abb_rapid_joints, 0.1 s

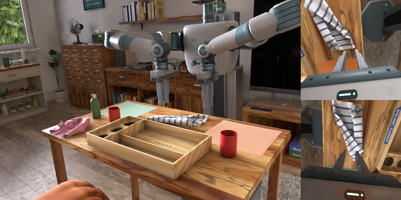R joints 98 20 -102 115 -87 81 4, 493 -56 92, 0 0 -100, 100 1 0, 37. L joints 107 40 -116 140 86 -69 8, 403 142 82, 0 0 -100, -100 -1 0, 35. Torso joints 605. Base. Camera 1450 696 460, -72 -63 -28, -64 76 -6
T_ROB_R: MoveAbsJ [98.2,19.7,-101.6,115.2,-86.9,80.6,3.8], vmax, fine, tool0;
T_ROB_R: g_MoveTo 36.6;
T_ROB_L: MoveAbsJ [107.0,40.3,-116.4,139.9,86.3,-68.7,8.1], vmax, fine, tool0;
T_ROB_L: g_MoveTo 34.6;
Set_torso [604.5];
Set_base [0.0,0.0,0.0];

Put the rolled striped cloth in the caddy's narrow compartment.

T_ROB_R: MoveAbsJ [97.8,18.8,-101.5,115.2,-87.3,80.4,1.2], vmax, fine, tool0;
T_ROB_R: g_MoveTo 35.6;
T_ROB_L: MoveAbsJ [107.3,41.4,-116.6,139.9,86.5,-68.8,7.0], vmax, fine, tool0;
Set_base [-0.1,0.0,0.0];
